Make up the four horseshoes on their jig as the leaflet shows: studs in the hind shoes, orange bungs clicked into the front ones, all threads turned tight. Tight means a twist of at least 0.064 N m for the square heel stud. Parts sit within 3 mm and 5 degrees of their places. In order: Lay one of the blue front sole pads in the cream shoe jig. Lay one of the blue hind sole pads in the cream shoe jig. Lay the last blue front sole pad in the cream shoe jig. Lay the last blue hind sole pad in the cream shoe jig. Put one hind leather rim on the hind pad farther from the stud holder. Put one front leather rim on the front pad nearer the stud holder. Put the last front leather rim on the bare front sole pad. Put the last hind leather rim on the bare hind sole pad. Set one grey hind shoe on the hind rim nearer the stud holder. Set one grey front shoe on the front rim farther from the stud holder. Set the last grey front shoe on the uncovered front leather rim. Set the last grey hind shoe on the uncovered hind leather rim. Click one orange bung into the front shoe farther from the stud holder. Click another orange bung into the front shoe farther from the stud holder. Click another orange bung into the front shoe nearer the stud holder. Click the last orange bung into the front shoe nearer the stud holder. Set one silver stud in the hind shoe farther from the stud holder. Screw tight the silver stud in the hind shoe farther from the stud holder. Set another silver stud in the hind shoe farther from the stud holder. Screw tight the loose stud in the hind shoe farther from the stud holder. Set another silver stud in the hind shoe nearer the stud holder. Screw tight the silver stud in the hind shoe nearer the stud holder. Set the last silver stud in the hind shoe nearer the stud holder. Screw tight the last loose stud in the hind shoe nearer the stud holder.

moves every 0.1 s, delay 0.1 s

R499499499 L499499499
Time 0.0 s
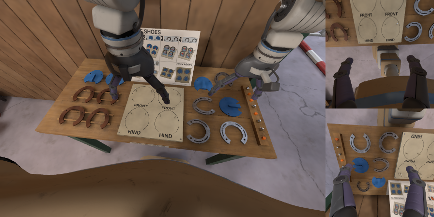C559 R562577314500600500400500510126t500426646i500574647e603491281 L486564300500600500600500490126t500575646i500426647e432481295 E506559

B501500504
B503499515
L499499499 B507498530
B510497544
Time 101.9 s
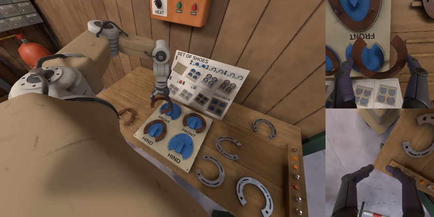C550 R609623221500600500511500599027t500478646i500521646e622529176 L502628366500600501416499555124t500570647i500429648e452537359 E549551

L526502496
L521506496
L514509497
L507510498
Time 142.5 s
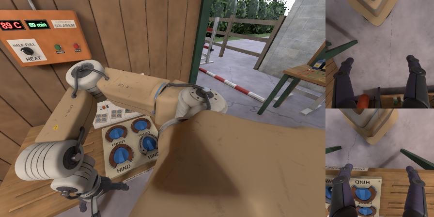C538 R449629280499600503411500455126t500426646i500573647e452535324 L413627173500600500541500409126t500574647i500427647e420532127 E426539

hold
hold
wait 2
R505499511500504500500t500495497i500505497e504496508
R509500523500509500500e508489519
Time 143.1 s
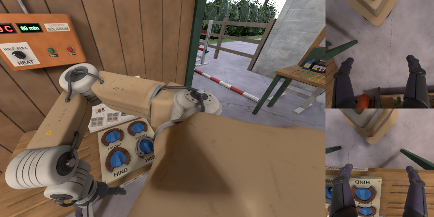C538 R449629280499600503411500454126t500426646i500573647e452534325 L413627172500600500542500409126t500574647i500427647e421533126 E425539

R514501538499515500500t500496498e518493536
R518501551499521500500e529499550
R520501556500523500500e536502552
R521500556500523500500e544503552
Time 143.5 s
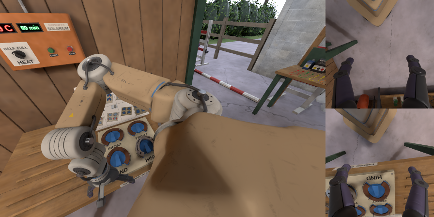C538 R455629298499600502402499479126t500421643i500578644e463532345 L413626172500600500542500409126t500574647i500427647e421532126 E425539

R522502555500523499500e551507549
R522502555500523499500e556507542
R525501554500523500500e560504535
R529501551500522500500
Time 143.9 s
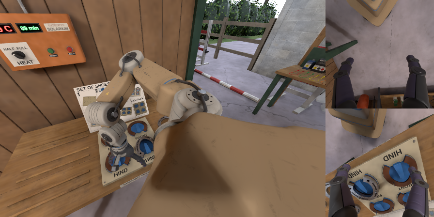C538 R463630319500600501400500510126t500421644i500578644e481535360 L413627172500600500542500409126t500574647i500427647e421533126 E425539

R535501549500523500500
R539501545501523500500
R543500540501523500500
R547499535500524500500
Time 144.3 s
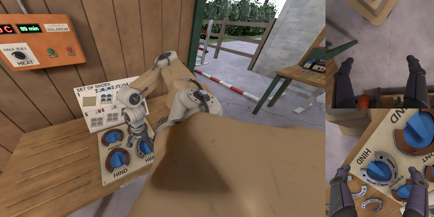C538 R479632343501600500412500547126t500421644i500578644e521539371 L413628172500600500542500409126t500574647i500427647e421533126 E425539

R550499528500524500500
R553500524500523500500e568507481
R555499520501523500500e561494476
R553499517501521500500e549483475 Le500499501
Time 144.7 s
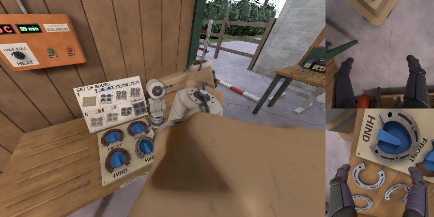C538 R501632355500600499434501575126t500421644i500578644e552542362 L413628172500600500542500409126t500574647i500427647e420533126 E425539

R543502513501517500500e533483479
R532505510501513500500
R518509505501508500500
R510511502
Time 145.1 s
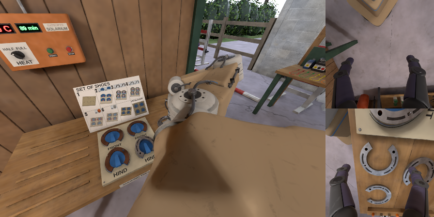C538 R518634361500600500454500589126t500421644i500578644e564536355 L413627172500600500542500409126t500574647i500427647e420532126 E425539

R504506500500501500500
hold
R500499498
hold
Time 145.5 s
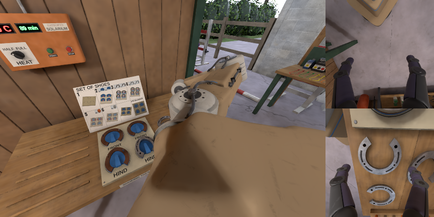C538 R519636362500600500456500590126t500421644i500578644e564536355 L413627172500600500542500409126t500574647i500427647e420532126 E425539

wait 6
R500498498
hold
hold
hold
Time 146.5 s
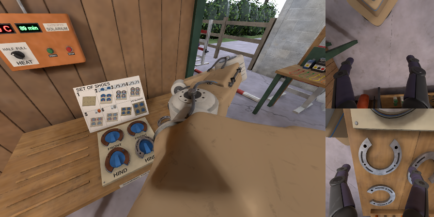C538 R519636361500600500455500589126t500421644i500578644e564537355 L413627172500600500542500409126t500574647i500427647e420532126 E425539

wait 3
R500503499
R500508499
R500513499
R500515499
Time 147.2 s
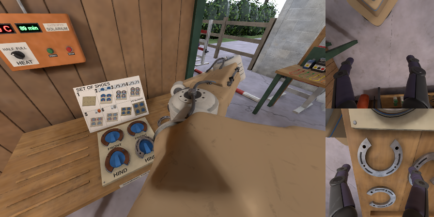C538 R519639361500600500455500590126t500421644i500578644e563537356 L413627172500600500542500409126t500574647i500427647e420532126 E425539

R500514499
R500513499
R500510499
R501507499
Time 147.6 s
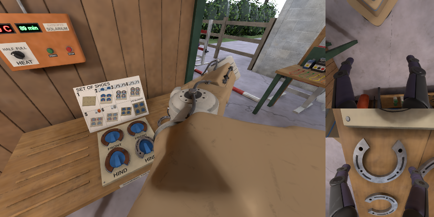C538 R519647361500600500455500589126t500421644i500578644e559539359 L413627172500600500542500409126t500574647i500427647e420532126 E425539

hold
hold
hold
Rt500510503i500496503
hold
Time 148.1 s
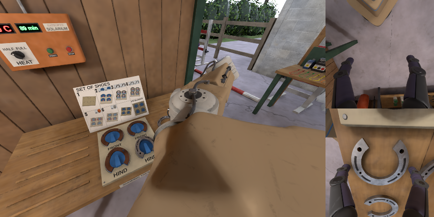C538 R519647361500600500455500589126t500421644i500578644e558539359 L413627172500600500542500409126t500574647i500427647e420532126 E425539

Rt500509502i500495502
Ri500493501
Rt500498500i500494500
Ri500496500
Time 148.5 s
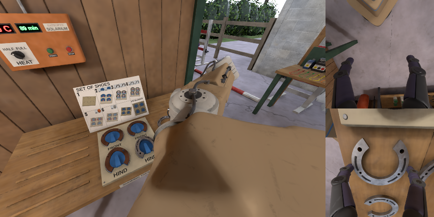C538 R519647361500600500455500589124t500430646i500571647e558539359 L413627172500600500542500409126t500574647i500427647e420532126 E425539

Rt500504502i500495502
Rt500514503i500481505
Rt500523504i500467505
Rt500524504i500463505
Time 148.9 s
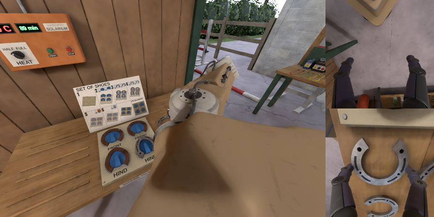C538 R519647361500600500455500590121t500431647i500569647e558539359 L413627172500600500542500409126t500574647i500427647e420532126 E425539

Rt500524503i500463504
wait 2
R500490499
R499480499
R495468499500498500500e508495494
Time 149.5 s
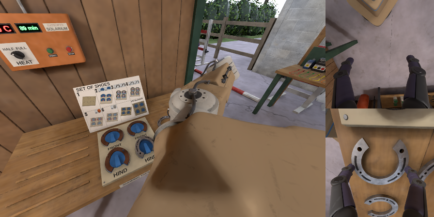C538 R519645361500600500455500590120t500432647i500568648e560538358 L413627172500600500542500409126t500574647i500427647e420532126 E425539

R488458499500494500500e504495497 Le500499500
R471467501500486500500
R455482502500478499500
R443492503500473499500
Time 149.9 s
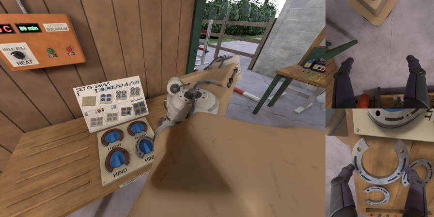C538 R509632362500600500442500582120t500432647i500568648e553537362 L413627172500600500542500409126t500574647i500427647e420532126 E425539

R440496503500471500500
R439498502500471501500
R440498502501471501500
R439497503501471501500
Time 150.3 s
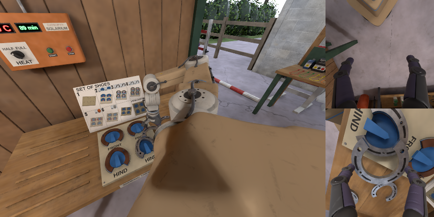C538 R483631363500600499413501550120t500432647i500568648e528541370 L413627172500600500542500409126t500574647i500427647e421532126 E425539

R439497503501471500500e440504501
R440497503501471500500e440500496 Le499503501
R439497503500471501500e439499491
R443497502500472501500e442497486
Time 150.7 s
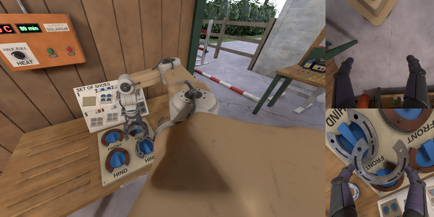C538 R456632364501600499400501507120t500432647i500568648e502542368 L413627172500600500542500409126t500574647i500427647e421533125 E425539

R444496502501473501500e442495480
R453496502501477501500e450495478
R464498502501482501500e460499479
R470500502501485501500e465502478
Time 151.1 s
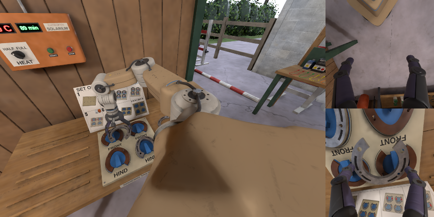C538 R436632365501600499404501473120t500432647i500568648e485541362 L413627172500600500542500409126t500574647i500427647e421532125 E425539

R475502501501488501500e470504478
R483504500501492501500e478506482
R491505500501495501500e486506488 L501499499
R497503500
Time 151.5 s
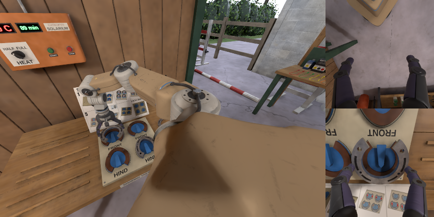C538 R424634366500600500411500455120t500432647i500568648e471543353 L414627172500600500542500409126t500574647i500427647e421533126 E425539

hold
hold
hold
hold
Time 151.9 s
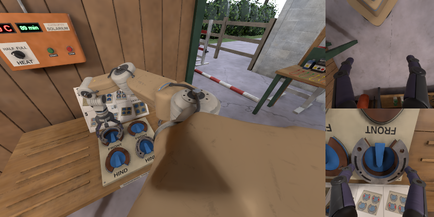C538 R423635367500600500411500454120t500432647i500568648e471543352 L414627172500600500542500409126t500574647i500427647e421532125 E425539

hold
R503497498
hold
hold
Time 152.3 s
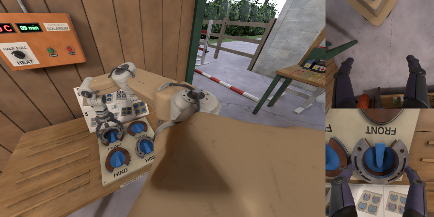C538 R424635366500600500411500454120t500432647i500568648e472543353 L414627172500600500542500409126t500574647i500427647e421532125 E425539

hold
hold
hold
hold
R501499500501500501500
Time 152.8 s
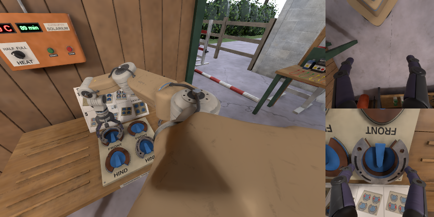C538 R423635366500600500411500454120t500432647i500568648e472543353 L414627172500600500542500409126t500574647i500427647e421532125 E425539

R501501501502500502500
R502504500502500501500
R502506500
R502507499
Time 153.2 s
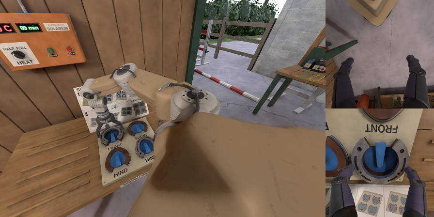C538 R423637367499600502411500454120t500432647i500568648e472544353 L413627172500600500542500409126t500574647i500427647e421532125 E425539

R501505499
R501502499
hold
hold
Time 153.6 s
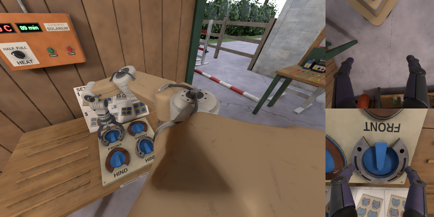C538 R423640367499600502411500454120t500432647i500568648e472546352 L414627172500600500542500409126t500574647i500427647e421532125 E425539

hold
R501498498t500512503i500482504
Rt500501500i500500501
Rt500498500i500502500
Rt500496500i500504499
Rt500490497i500508496
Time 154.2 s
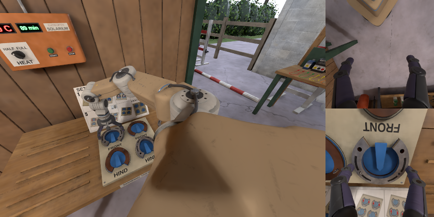C538 R423640367498600502411500454125t500430646i500571647e471546352 L413627172500600500542500409126t500574647i500427647e421532126 E425539

R502498499t500491497i500509496
Rt500494498i500505498
Rt500499499
hold
hold
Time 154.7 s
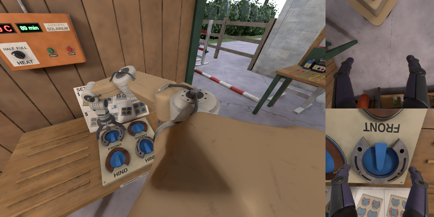C538 R423640367499600502411500454126t500421644i500578644e472546353 L413627172500600500542500409126t500574647i500427647e421532126 E425539

hold
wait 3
R502488499
R503478499
R511477501
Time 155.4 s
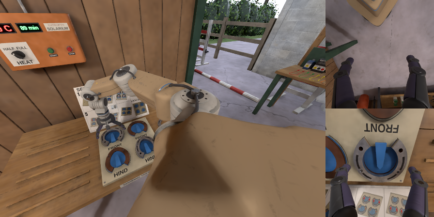C538 R424636367498600502411500454126t500421643i500578644e473543354 L413627172500600500542500409126t500574647i500427647e421532126 E425539

R523481502500499500500
R539489504
R552496506
R558498507499499500500e552496523
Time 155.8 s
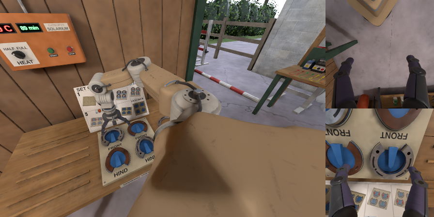C538 R439631369498600503412500453126t500421643i500578644e490540365 L413627172500600500542500409126t500574647i500427647e421532126 E425539

R559499507e551495518
R558499506499499499500e549500513
R558499506499498499500
R559499506
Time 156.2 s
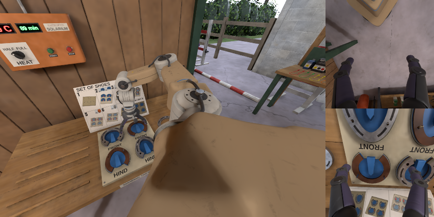C538 R464631373498600502413499451126t500421643i500578644e514539371 L413627172500600500542500409126t500574647i500427647e421532126 E425539

R559498506
R559498506499499499500
R558499507
R557499506500499499500
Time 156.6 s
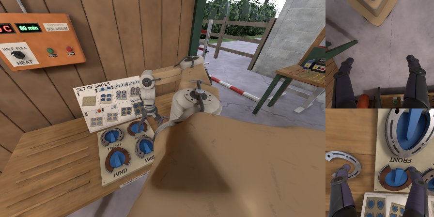C538 R490631376498600501413499450126t500421643i500578644e539541368 L413627172500600500542500409126t500574647i500427647e420532126 E425539

R558499506500499499500
R559499507500499499500e543491480
R558498507
R557499506500499499500
